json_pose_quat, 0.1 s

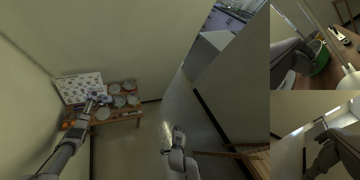R 362 -267 156, 25 -40 -88, 96 2 27, 96, tips 15 -12 123, 26 105 124, 5 106 125, -16 106 122, -40 102 103. L 541 309 48, 12 -22 -97, -45 86 -25, 0, tips 15 -42 123, 21 -55 125, 5 -51 125, -11 -53 122, -32 -64 109. Base. Head 12 58. Camera 228 14 886, 53 11 -84, 21 -98 0
{"right": {"position": [0.362, -0.267, 0.156], "rotation": [0.240, 0.699, 0.671, -0.049], "gripper": 0.096, "thumb": [0.015, -0.012, 0.123], "index": [0.026, 0.105, 0.124], "middle": [0.005, 0.106, 0.125], "ring": [-0.016, 0.106, 0.122], "little": [-0.040, 0.102, 0.103]}, "left": {"position": [0.541, 0.309, 0.048], "rotation": [0.031, -0.235, 0.963, -0.124], "gripper": 0.000, "thumb": [0.015, -0.042, 0.123], "index": [0.021, -0.055, 0.125], "middle": [0.005, -0.051, 0.125], "ring": [-0.011, -0.053, 0.122], "little": [-0.032, -0.064, 0.109]}, "base": [0.000, 0.000, 0.000], "head": [0.206, 1.004]}

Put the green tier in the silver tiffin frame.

{"left": {"position": [0.542, 0.314, 0.080], "rotation": [0.036, -0.273, 0.953, -0.123], "thumb": [0.025, -0.091, 0.083], "index": [0.018, -0.023, 0.106], "middle": [0.005, -0.033, 0.114], "ring": [-0.010, -0.044, 0.118], "little": [-0.031, -0.061, 0.109]}}
